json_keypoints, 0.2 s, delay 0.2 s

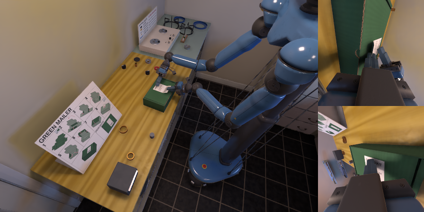R 641 -120 97, 24 68 -70, -5 -71 -70, 0. L 544 -93 97, 87 -18 -46, 45 -9 89, 0. Base. Camera 449 782 1003, 11 -61 -79, -97 -22 3
{"right": {"points": [612.2, -201.7, 180.5, 641.0, -113.3, 104.0, 640.1, -127.4, 89.9]}, "left": {"points": [439.5, -71.8, 152.0, 548.5, -94.4, 106.2, 539.4, -92.5, 88.1]}, "base": [0.0, 0.0, 0.000]}

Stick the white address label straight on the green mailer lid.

{"right": {"points": [600.0, -200.0, 185.5, 628.8, -111.8, 108.8, 627.9, -126.0, 94.7]}, "left": {"points": [439.3, -72.0, 152.2, 548.4, -94.7, 106.6, 539.5, -92.8, 88.6]}, "base": [-0.1, 0.0, 0.000]}
